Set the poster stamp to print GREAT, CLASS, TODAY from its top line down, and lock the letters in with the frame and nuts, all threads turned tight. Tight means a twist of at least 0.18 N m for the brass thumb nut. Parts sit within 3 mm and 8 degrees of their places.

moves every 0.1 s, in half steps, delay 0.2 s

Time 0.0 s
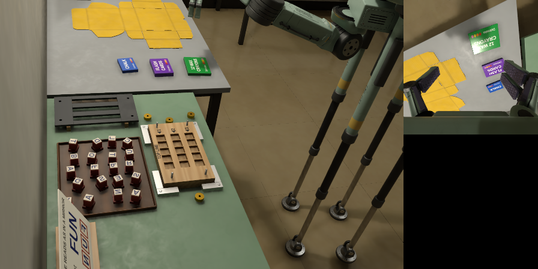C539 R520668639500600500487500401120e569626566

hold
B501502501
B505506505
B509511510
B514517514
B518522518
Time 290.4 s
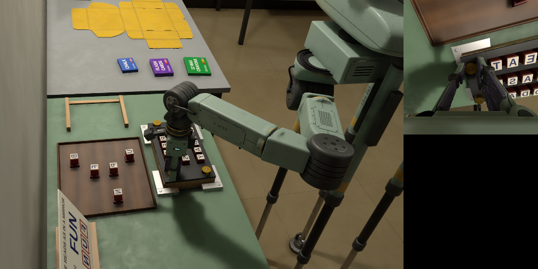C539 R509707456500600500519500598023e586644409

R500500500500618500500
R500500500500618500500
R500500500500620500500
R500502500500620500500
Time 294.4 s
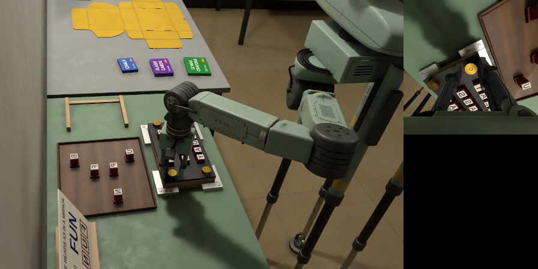C539 R509707456500600500401500487032e586633411

R500500500502424500500
R500500500500458500500
R500500500500486500500
R500500500500498500500
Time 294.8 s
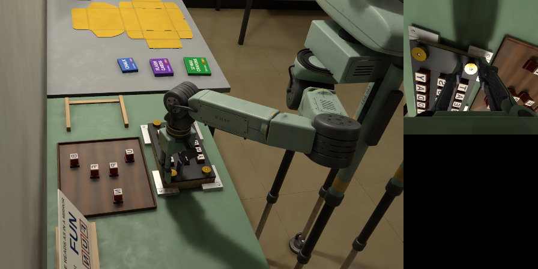C539 R509707456500600500423500437032e587629412

hold
R500500500500504500486
R500500500500526500500
R500500500500554500500e499518496
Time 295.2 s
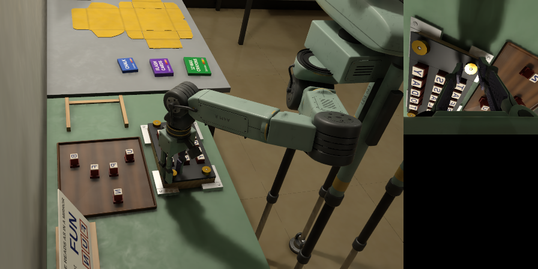C539 R509707456500600500423500436032e587629412

R500500500500578500500
R500500500500596500500
R500500500500606500500
R500500500500606500494
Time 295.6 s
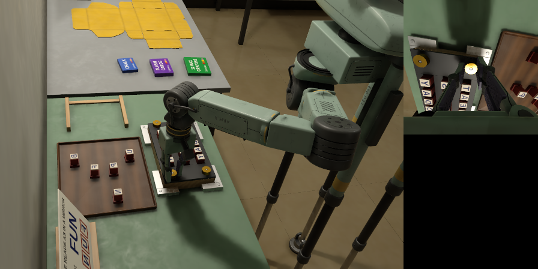C539 R510707456500600500401500486023e587633411

R499500498500604500500e499526494
R498500500500604500500
R498500500500606500500
R498500500500602500500
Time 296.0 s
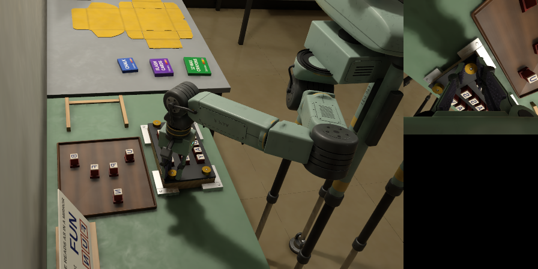C539 R509707456500600500420500560023e587638410

R498500500500576500500
R500500500500552500500
R500500500500538500500
R500500500500534500500
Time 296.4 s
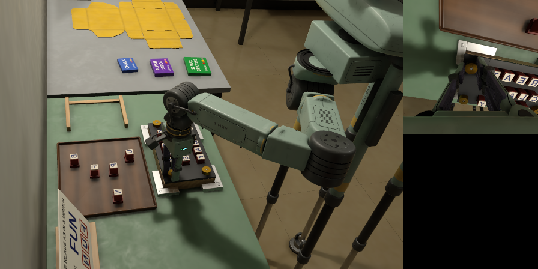C539 R509707456500600500466500594023e586641409

R500500500500534500500e499516498
R500500500500540500500
R498500500500564500500
R498500500500590500500
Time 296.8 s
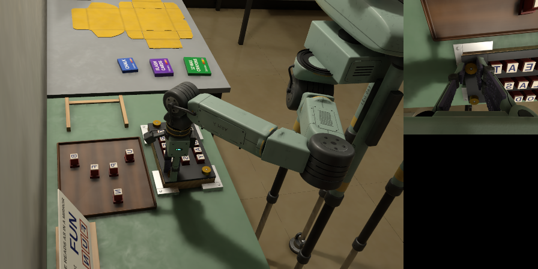C539 R509707456500600500493500600023e586644409

R498500500500602500500
R500500500500602500500
R500500500500590500500
R500500500500578500500
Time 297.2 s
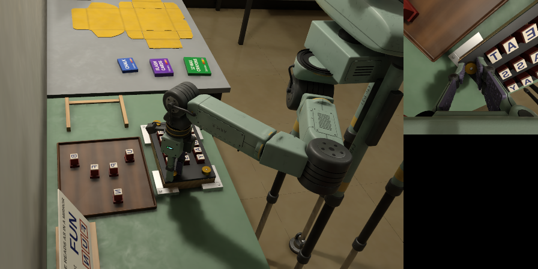C539 R509707456500600500561500579023e586646408

R500500500500560500500
R500500500500546500500
R500500500500538500500
R500500500500536500500
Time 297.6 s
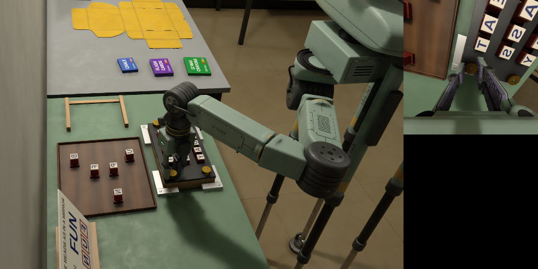C539 R509707456500600500590500544023e586648408

R500500500500496500500
hold
R500500500500492500500
hold
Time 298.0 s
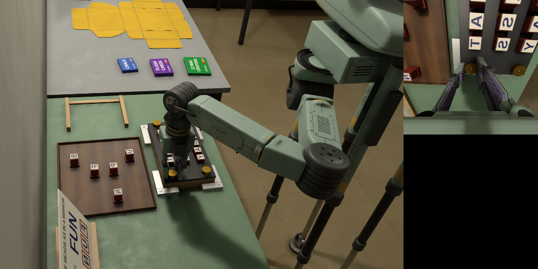C539 R509707456500600500593500537023e586648408

hold
R500498498500514500500
R500496498500526500500
R500496498500526500500
R500496498500520500500
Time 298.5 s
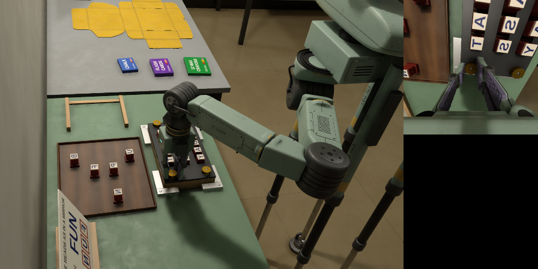C539 R509707456500600500595500532023e586648408

hold
hold
R500498498498512500500
R501498496498522500500
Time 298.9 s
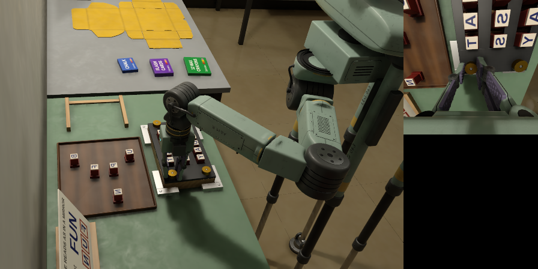C539 R509707456500600501598500521023e586649408

R501498496498522500500
R501498496498516500500
hold
hold
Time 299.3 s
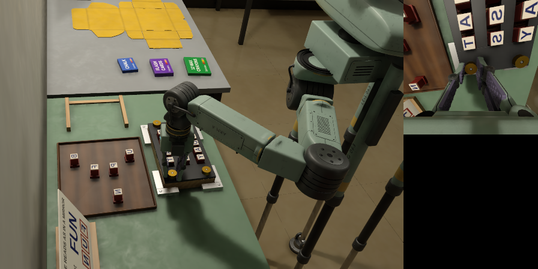C539 R509707456500600500600500508023e586649408

R499498494500504500490
R499498494500506500500
R499498494498510500500
R499498494496514501500
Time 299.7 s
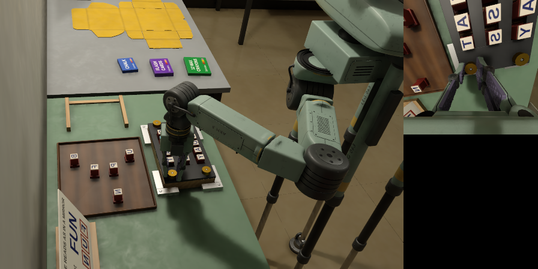C539 R509707456500600501600500505023e586649408

R499498494498514501500
R499498494498514500500
hold
hold
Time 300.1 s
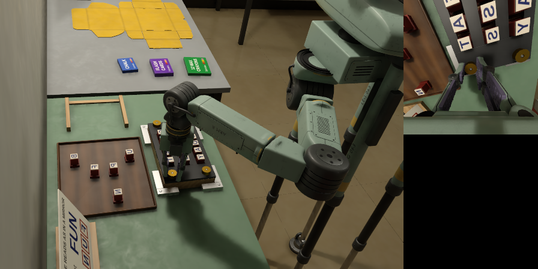C539 R509707456500600501600500496023e586650408

R500500500500500500500
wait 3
R500500498500500500510
R500500500500500500509
hold
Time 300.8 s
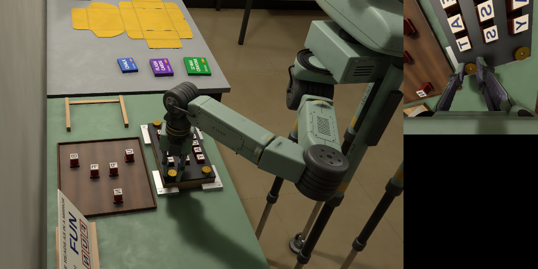C539 R509707456500600501600500495023e586650408

R500500500
hold
hold
hold
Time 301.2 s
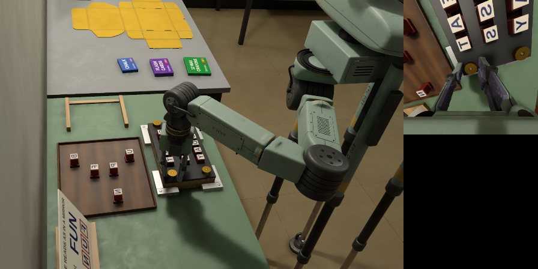C539 R509707456500600501600500495032e586650408

hold
R500496500498502500500
hold
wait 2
R499486498
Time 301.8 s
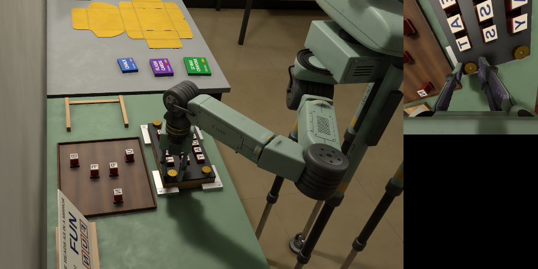C539 R509706456500600500600500494032e585649408

R499470498500500502540
R501448506500500502540
R504434517500500500540
R505424532500500500540
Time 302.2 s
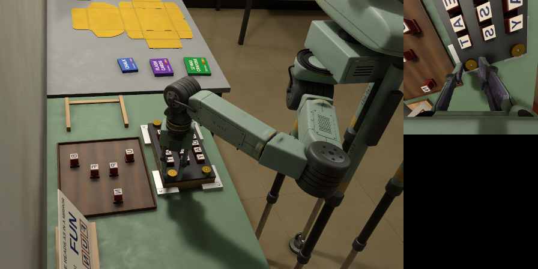C539 R509698457499600500600501494039e586646408

R506422545500500500540
R508424551500500498540
R508430551500500498540
R506442545500500500540
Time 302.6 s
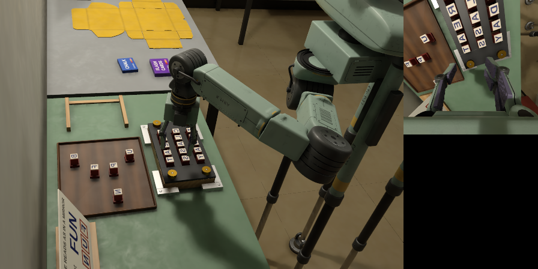C539 R511684465500600500600500494069e582636411

R504460534500500500540
R503480523500500498533
R503494513
R502498507
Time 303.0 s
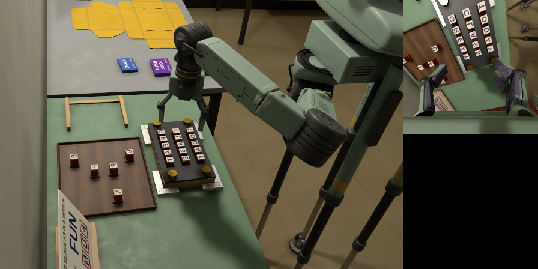C539 R512674473500600499600500494109e577630414

hold
hold
hold
hold
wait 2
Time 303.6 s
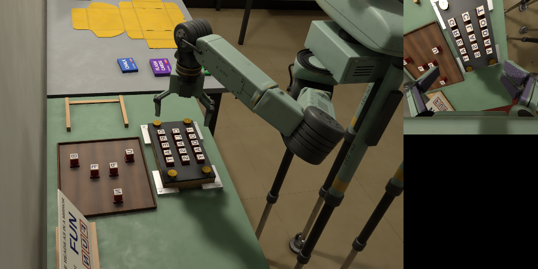C539 R512674474500600500600500494120e577630414

hold
hold
R500502500
hold
R500502500
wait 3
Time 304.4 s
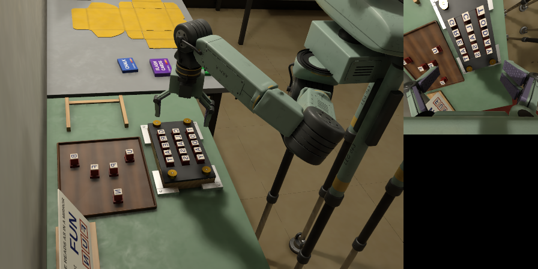C539 R512674474500600500600500494120e577630414

hold
hold
hold
hold
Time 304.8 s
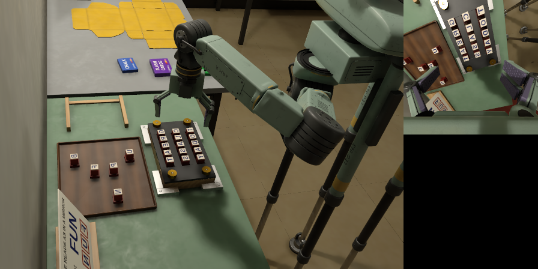C539 R512674474500600500600500494120e577630414

hold
hold
hold
hold
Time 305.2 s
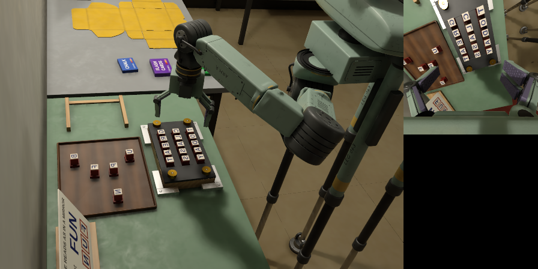C539 R512674474500600500600500494120e577630414

done
